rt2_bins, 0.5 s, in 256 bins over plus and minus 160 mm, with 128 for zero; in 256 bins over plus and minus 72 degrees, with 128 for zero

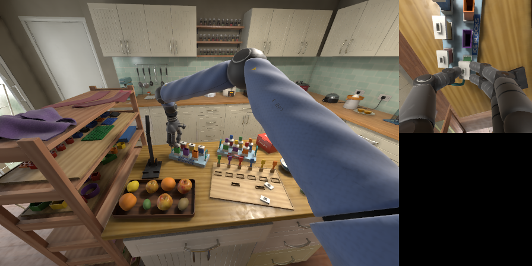R 916 79 126, 5 -4 -100, -88 47 -6, 16, tips 0 -20 176, 15 17 178, -15 20 178. Base. Head -5 30. Camera 149 -10 640, 86 -8 -50, -9 -100 0

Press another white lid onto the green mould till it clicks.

0 123 131 128 120 113 126 252 128 128 128 128 128 128 128 128 128 128 128 128 128 128
